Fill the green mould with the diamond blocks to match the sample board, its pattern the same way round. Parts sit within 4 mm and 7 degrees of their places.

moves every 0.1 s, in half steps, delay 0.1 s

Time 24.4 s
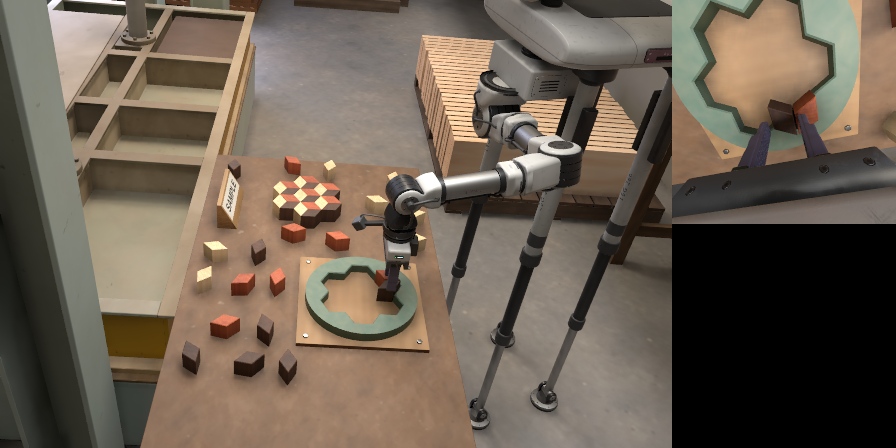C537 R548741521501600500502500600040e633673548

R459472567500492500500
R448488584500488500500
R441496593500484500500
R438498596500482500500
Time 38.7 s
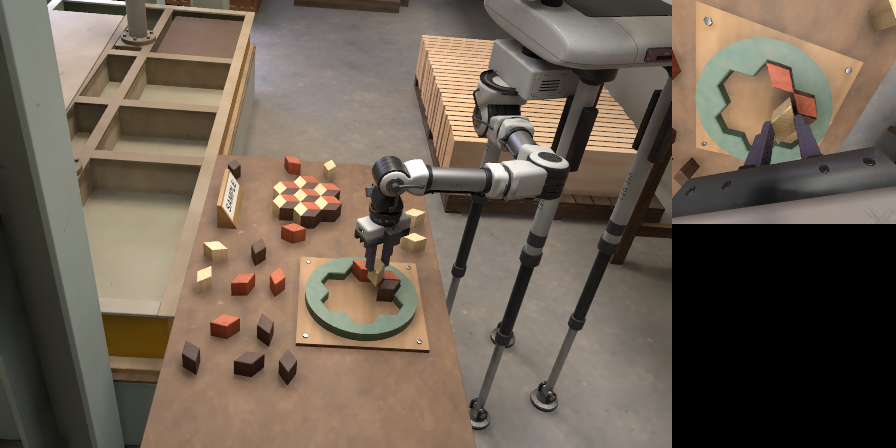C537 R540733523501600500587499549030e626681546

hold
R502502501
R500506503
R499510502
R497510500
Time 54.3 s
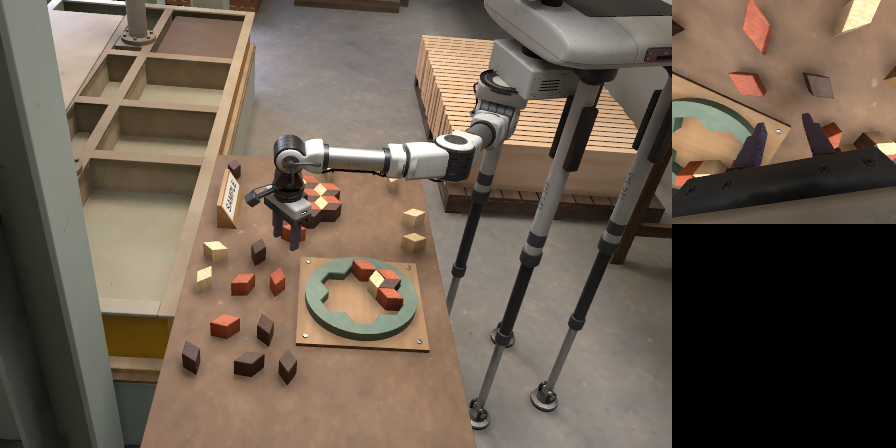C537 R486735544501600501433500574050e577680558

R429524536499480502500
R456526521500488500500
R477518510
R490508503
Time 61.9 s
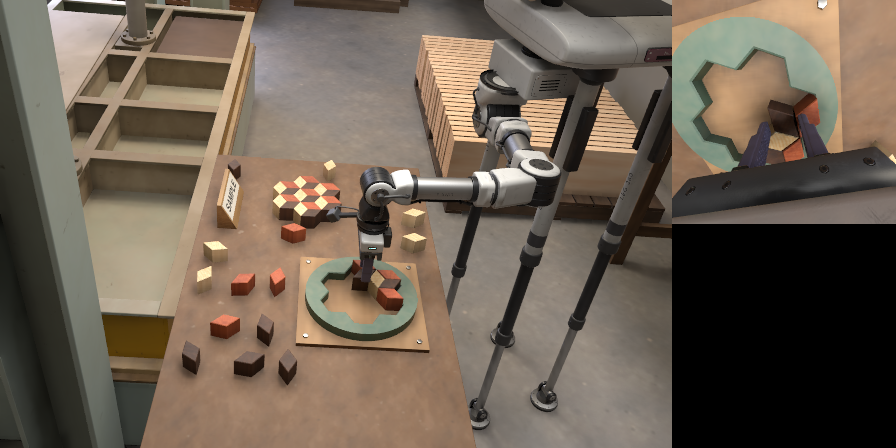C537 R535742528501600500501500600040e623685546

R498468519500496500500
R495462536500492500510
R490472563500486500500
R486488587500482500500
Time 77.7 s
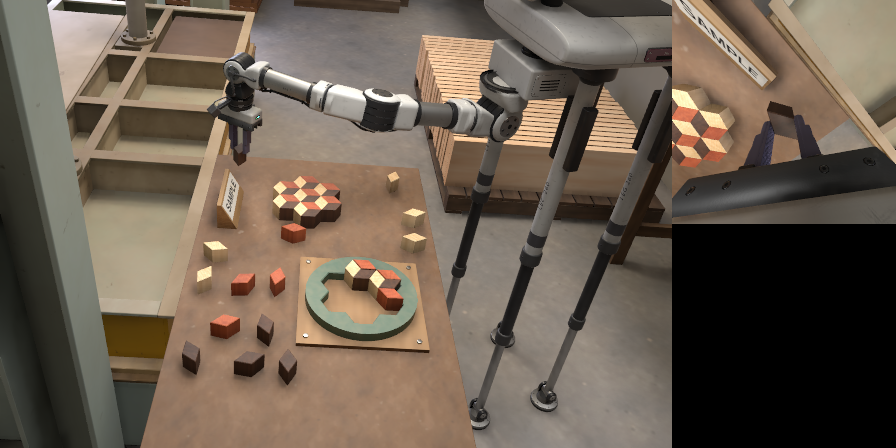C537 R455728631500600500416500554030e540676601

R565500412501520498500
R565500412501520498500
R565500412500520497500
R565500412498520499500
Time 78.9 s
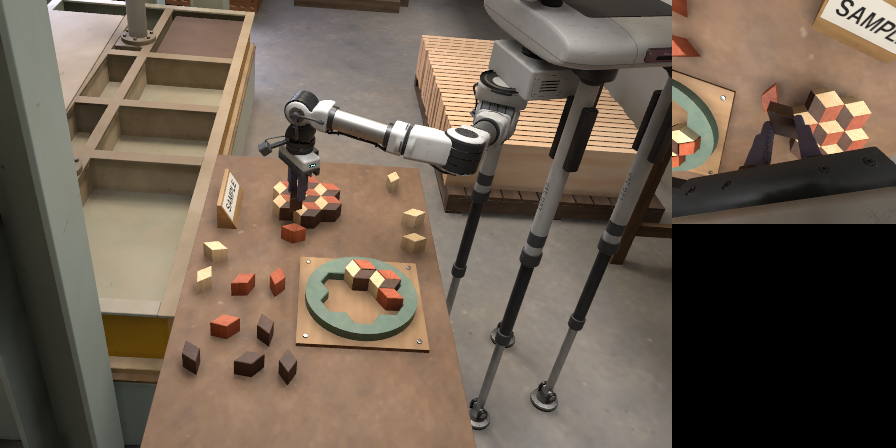C537 R495727576501600500447500585030e583675556

R565500412500520500500
R565500412500520500500
R565500412500520500500
R565500412500520500500
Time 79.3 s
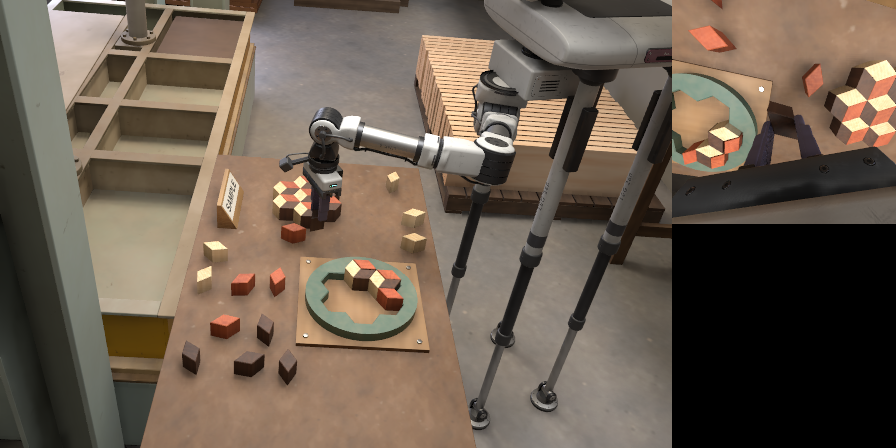C537 R509727557500600500460500592030e598676550

R565498412498520499500
R565500412498520499500
R565500412500520500500
R565500412500520500500e548512494
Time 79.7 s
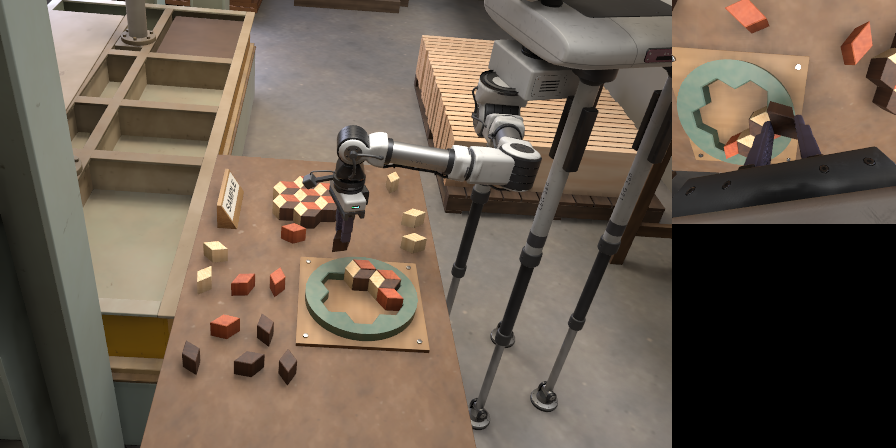C537 R522727539501600500474500597030e611677547

R565500412500520500500
R566500414500520500500
R565502416498518499500
R559504419498518499500
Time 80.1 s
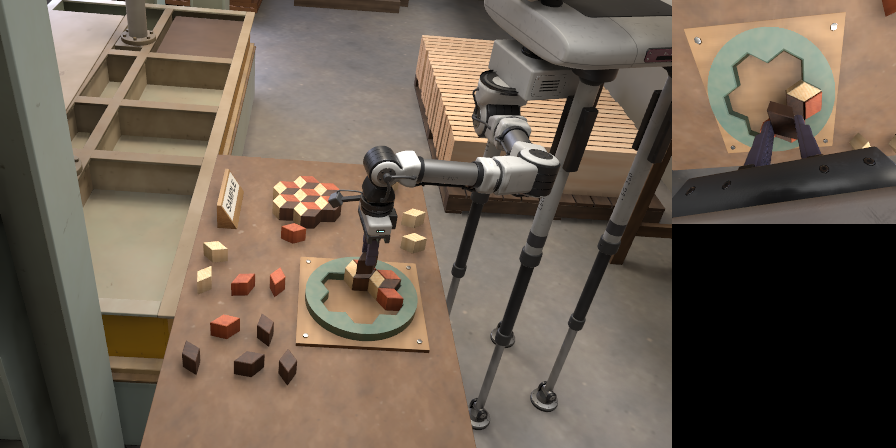C537 R536727520500600500489500599030e621679546

R548518434500516500500
R536528450500512500500
R522528471
R512520484498502499500
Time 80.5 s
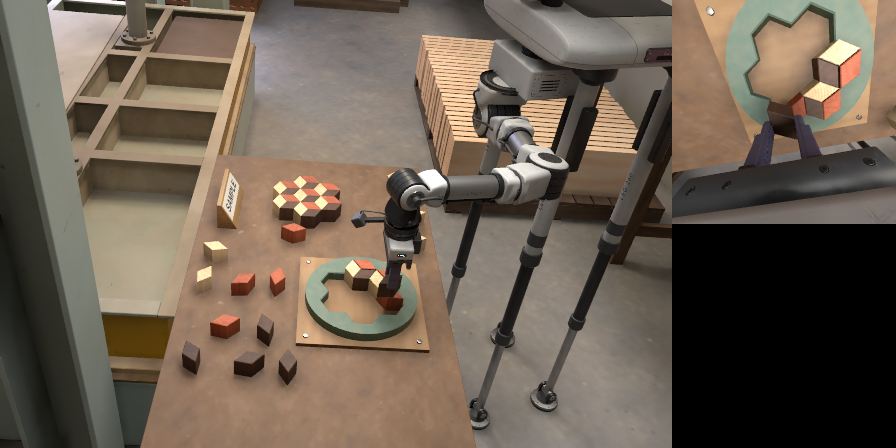C537 R546730506501600500500500600030e626681546

hold
hold
hold
R499502502
R499508502
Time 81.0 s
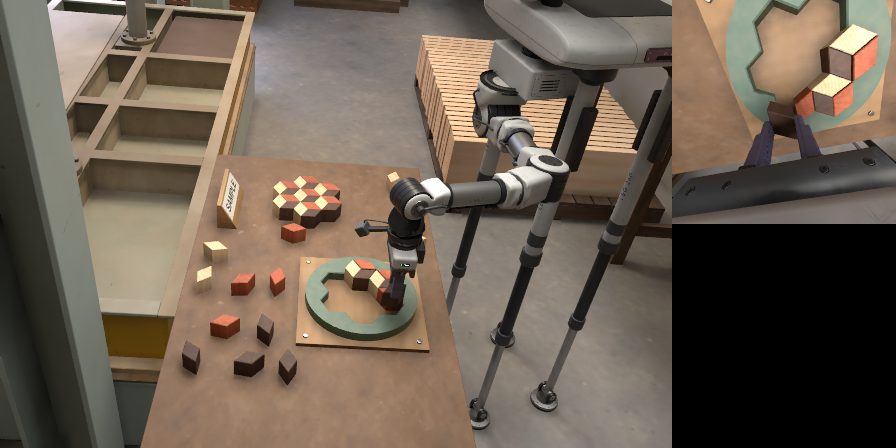C537 R548733504501600500501500600030e627682546

R500512500
R500512500
R500510500
R502510501
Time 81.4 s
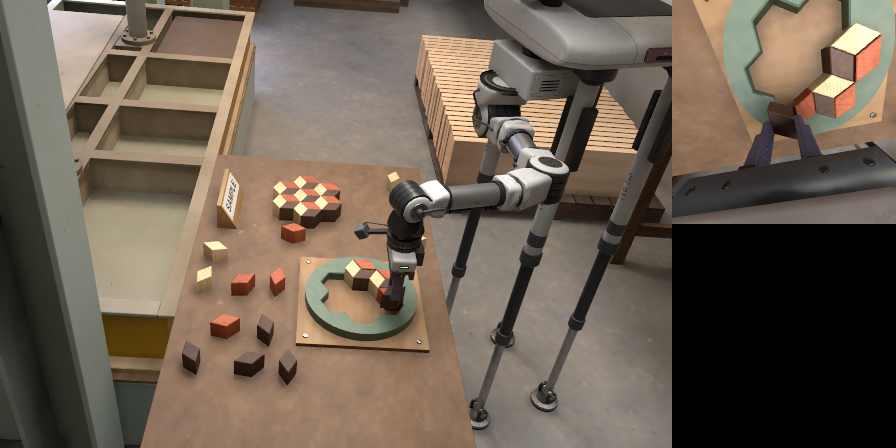C537 R548734504501600500501500600030e627683546

R502510501
R502510504
R502510504
R503510502
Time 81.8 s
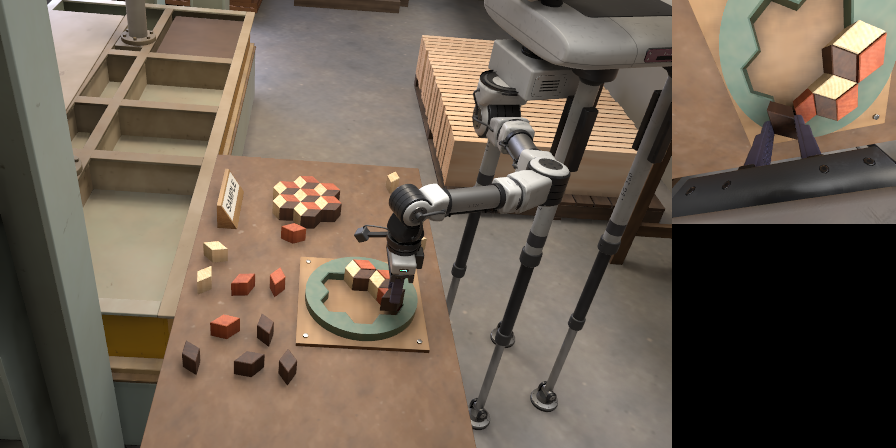C537 R548737505501600500501500600030e628684546

R502510501
R500512500
R500512500
R500512500
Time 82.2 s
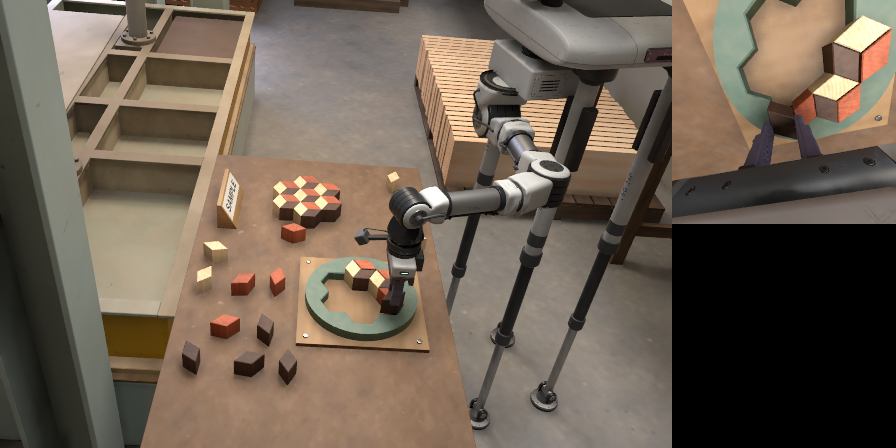C537 R548739505501600500501500600030e628685546

R500510500
R500512500
R500510500
R500506500
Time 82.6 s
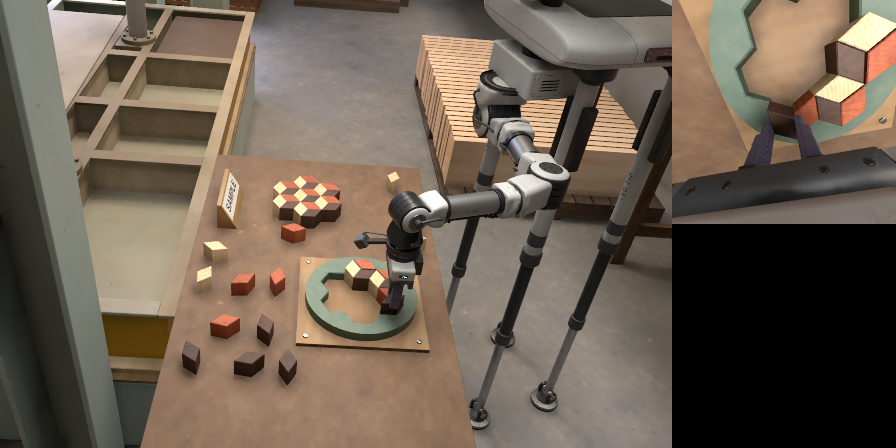C537 R548741505501600500501500600030e628687546

R500502500500500500510
hold
hold
hold
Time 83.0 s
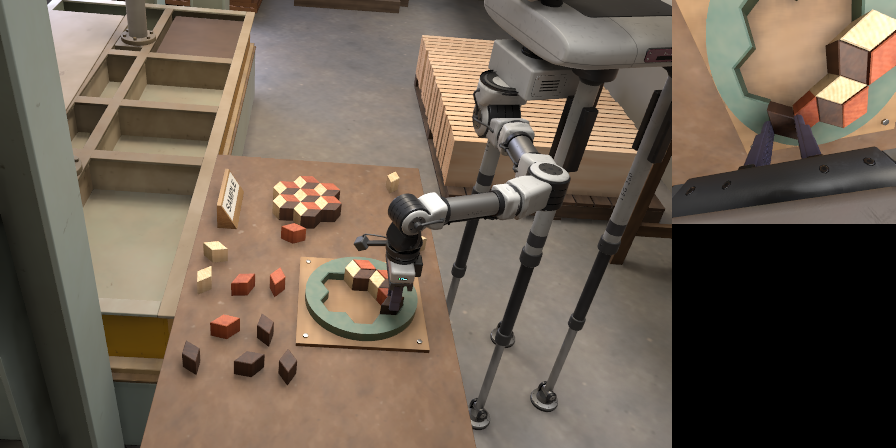C537 R548742505501600500501500600030e628687546

hold
hold
hold
hold
R499492502
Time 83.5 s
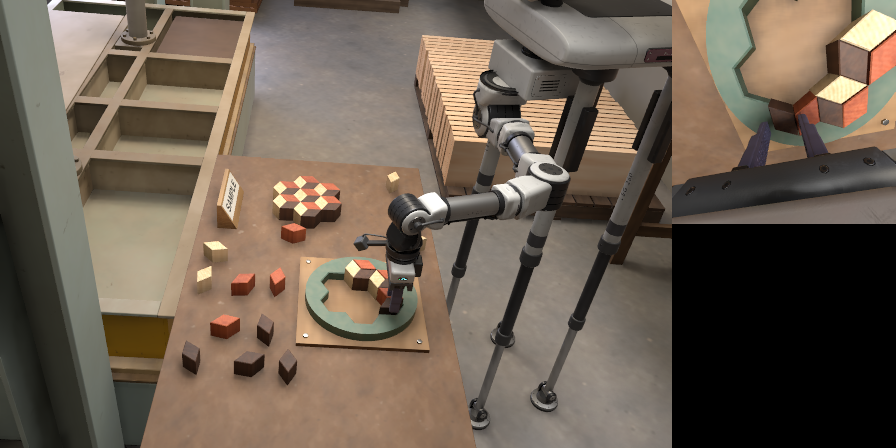C537 R548742505501600500501500600040e628687546

R496482505
R486468515500498500500
R474462530500494500510
R454472553500488500500
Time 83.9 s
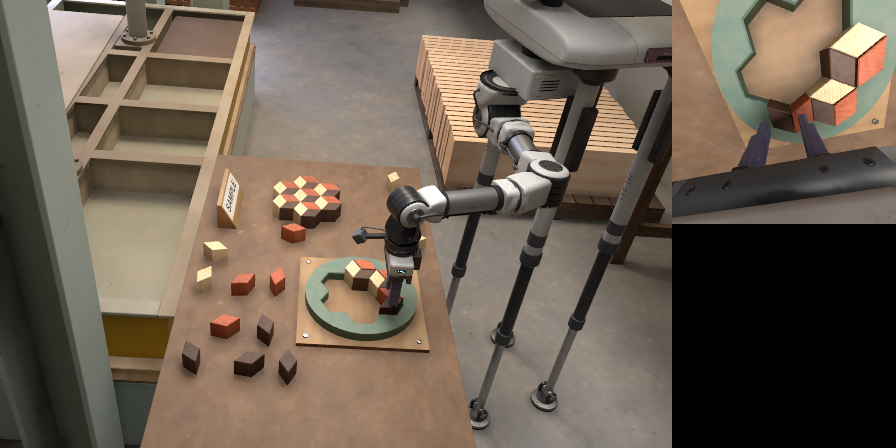C537 R547738507501600500500500600040e628685546

R441488571500484500500
R429498582501482498500
R427500585500482500500
R426500587500482500500e446504501
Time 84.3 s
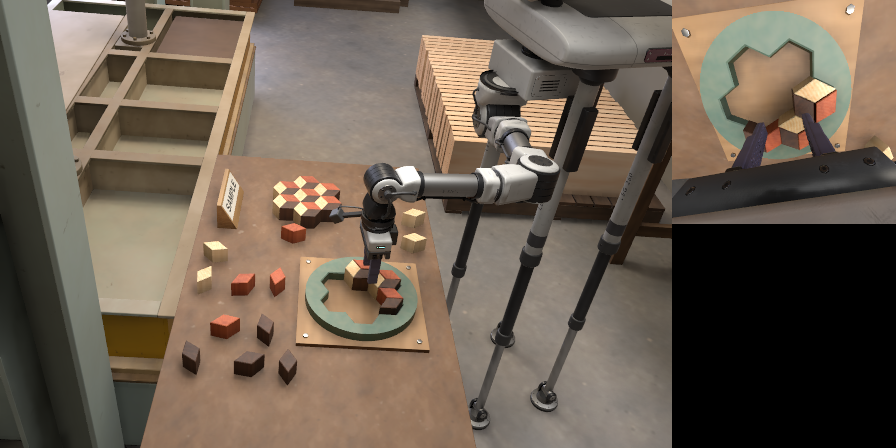C537 R534735522502600500488500599050e621683546

R426500587500480500500
R426500587500480500500
R426500587500480500500
R426500587502482501500
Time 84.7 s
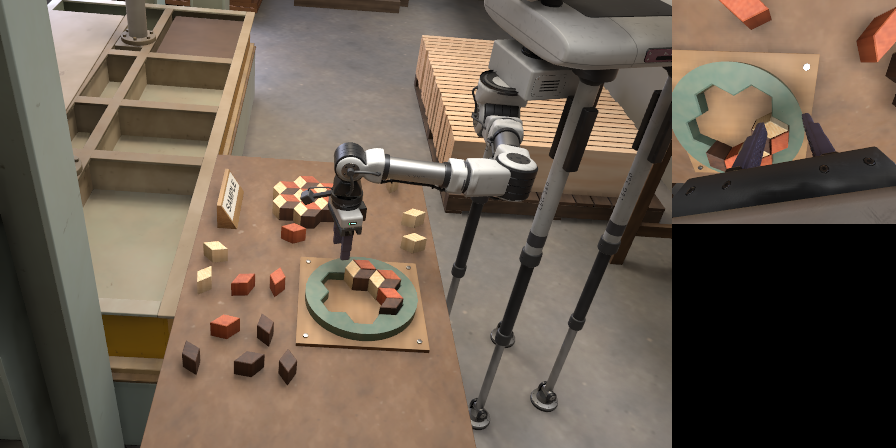C537 R519735540502600500474501597050e609683547

R426500587502482501500
R426502587500480500500
R429504586500482500500
R436514577500486500500
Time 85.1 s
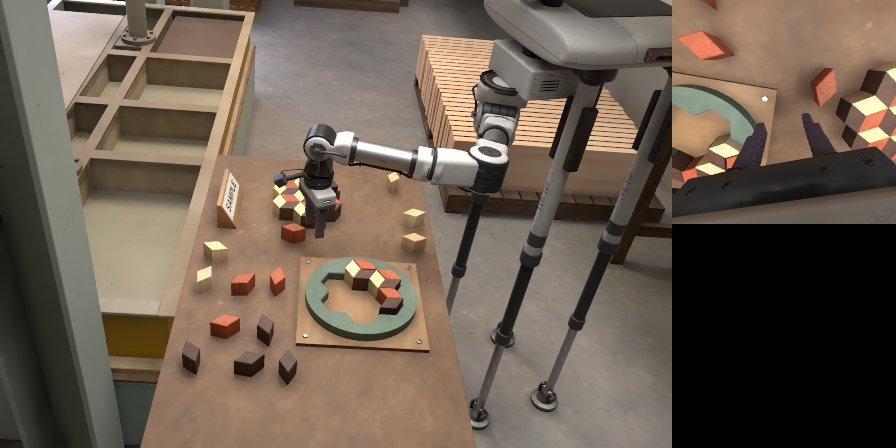C537 R503735559502600500461501592050e594682550

R446522564500490503500
R464524540500494503500
R481518521500496500500
R494508508
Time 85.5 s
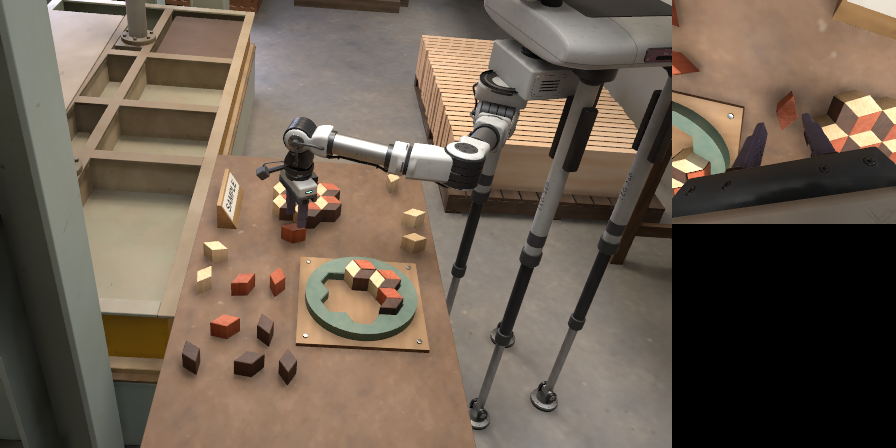C537 R494739570501600500455500589050e583683555

hold
R500500500
hold
R500502500
R500510500
R500518500
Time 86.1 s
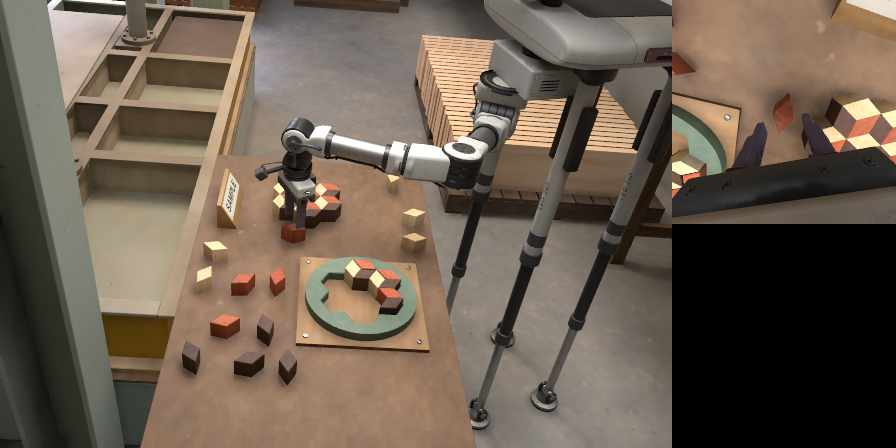C537 R493740571501600500454501589050e581684555

R500526500
R500528500
R500522500
R500512500
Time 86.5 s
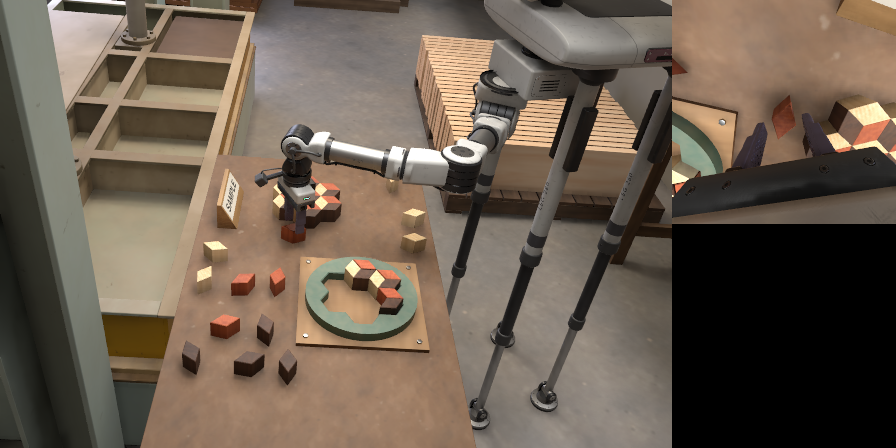C537 R493745571501600500454501589050e581686555

R500506500
hold
hold
R500500500500500500460
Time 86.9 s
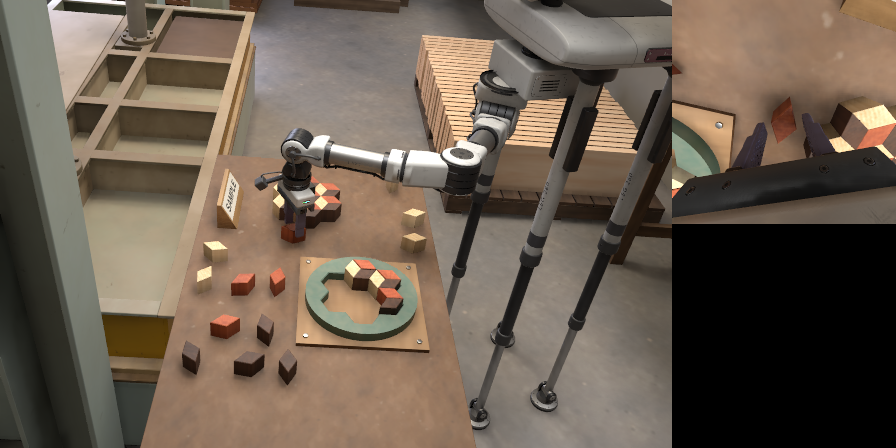C537 R493747571501600500454501589050e581687555

R500500500500500500460
R500500500500500500460
R500500500500500500460
R500500500500500500467
hold
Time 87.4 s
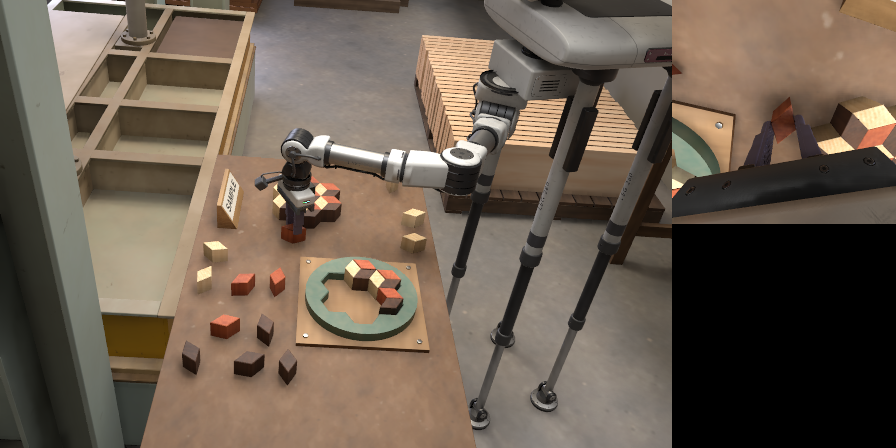C537 R493746571501600500454501589030e581687555

R500498500
R500486500
R502468497
R509440489500504500500
R519420479500508500500
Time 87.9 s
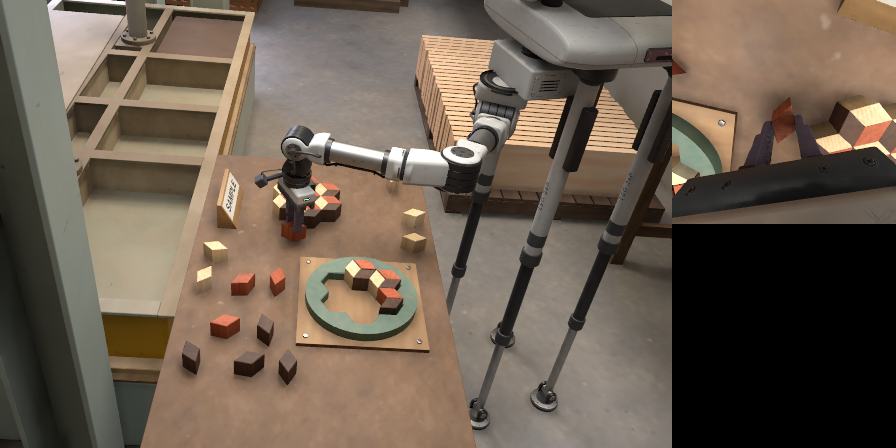C537 R493744571501600500455501589030e582685555

R533420460500514500500e534472488
R547436443500518500500e548478484
R559464427500520500500e561486479
R566486417500522500500e568500477
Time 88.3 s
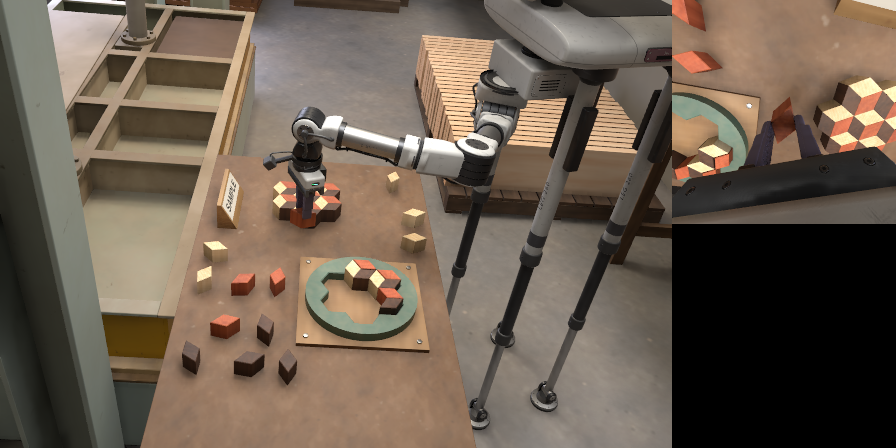C537 R500728563501600500463501593030e588679553

R571496411501524498500e571504479
R572500409501524498500e569506482
R571502411500522500500
R570502412500522500500
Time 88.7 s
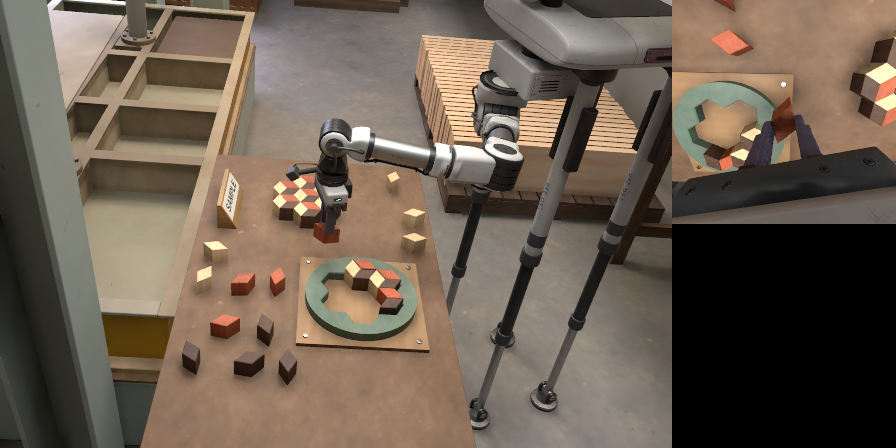C537 R514726545501600500479500598030e603679548

R569502414500522500500
R565504419500520500500
R554518433500516500500
R541530450498514499500
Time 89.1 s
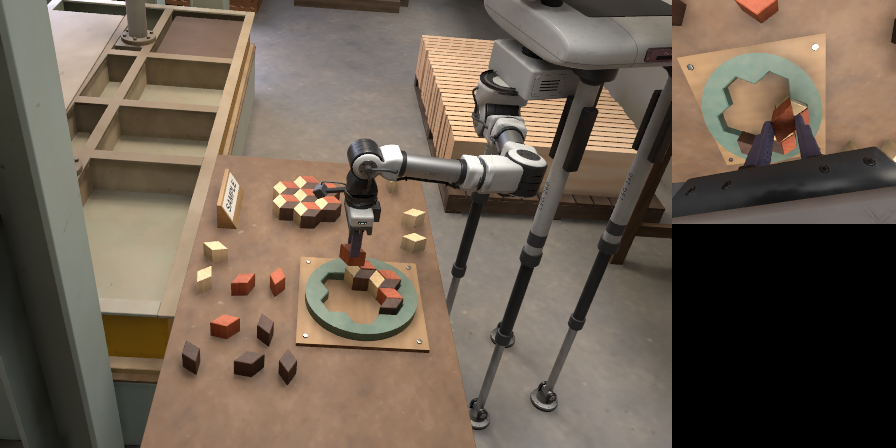C537 R528727527501600500494500600030e615680546

R523528470
R512520484500504500500
hold
hold
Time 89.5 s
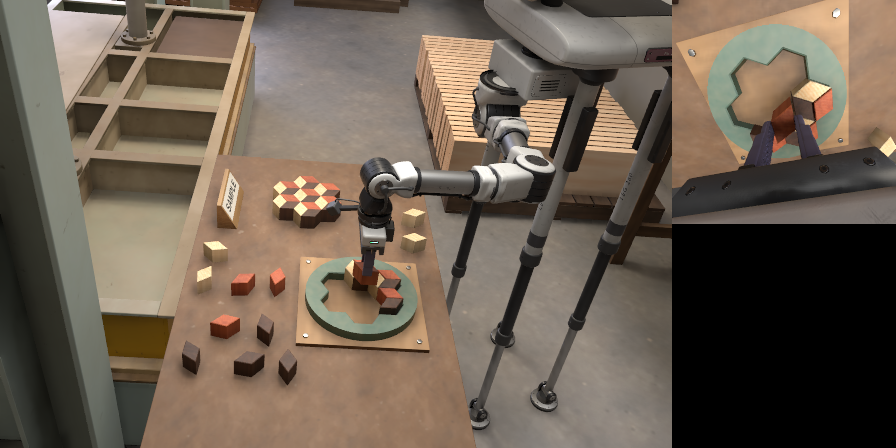C537 R534732519501600500501500600030e619683546

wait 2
R500500500
R500502500
R499506502
R499510502498500499500
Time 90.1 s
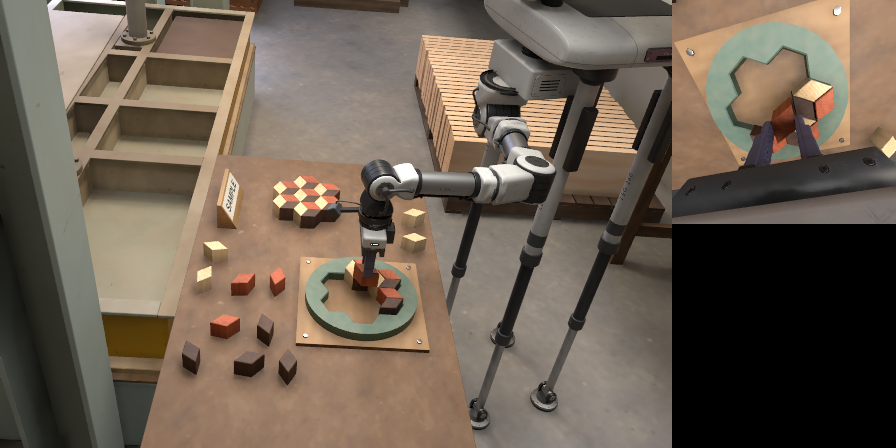C537 R534733519501600500501500600030e619683546

R500512500
R500512500
R500512500
R502512501
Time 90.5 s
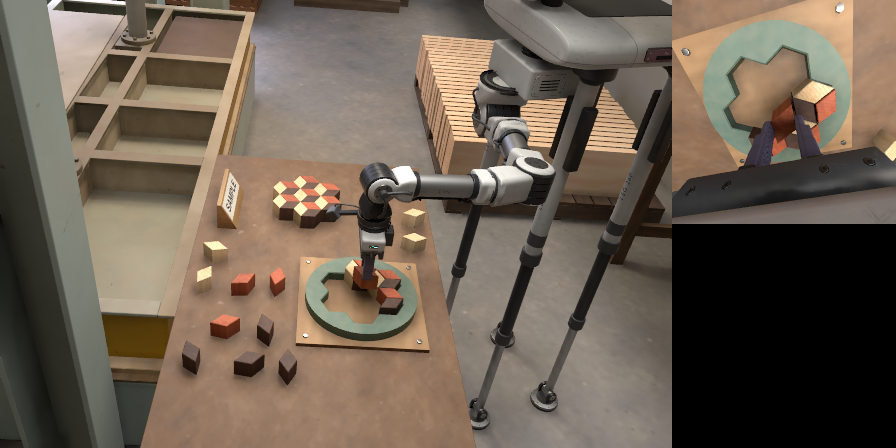C537 R534735519501600500501500600030e619684546

R503510502
R505510504
R504510505
R504510505
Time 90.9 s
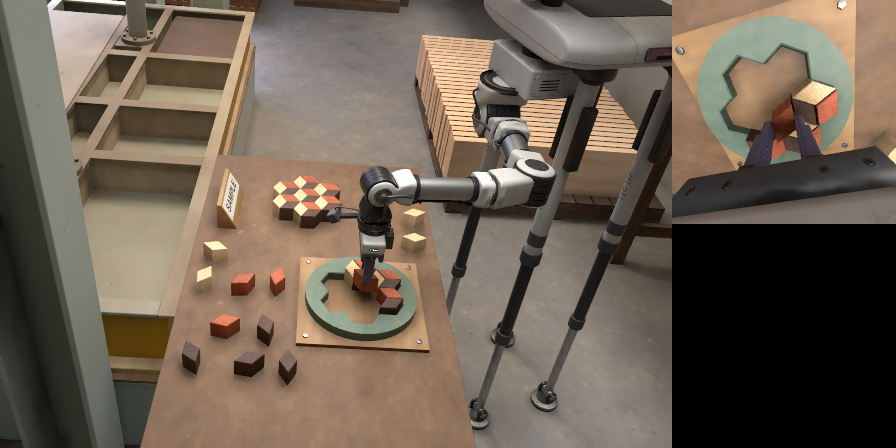C537 R534737520501600500501500600030e620685546

R502510504
R502510501
R500512500
R500512500
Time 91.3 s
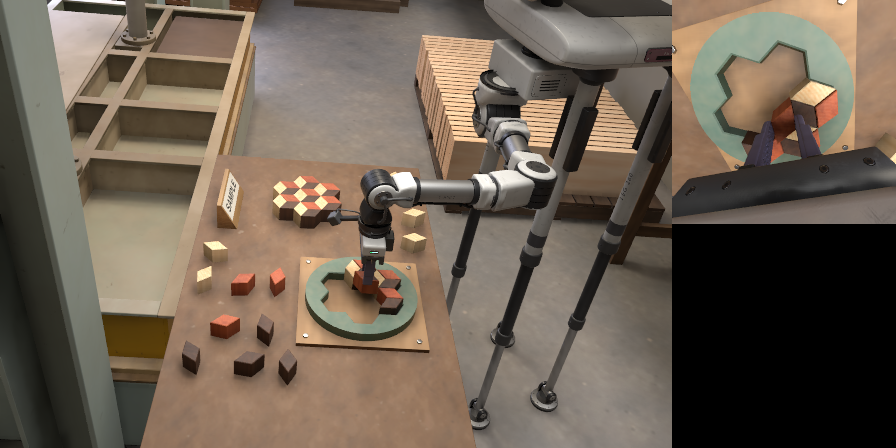C537 R535739521501600500501500600030e621686546

R498512499
R500508497
R498506499
R500504500500500500510
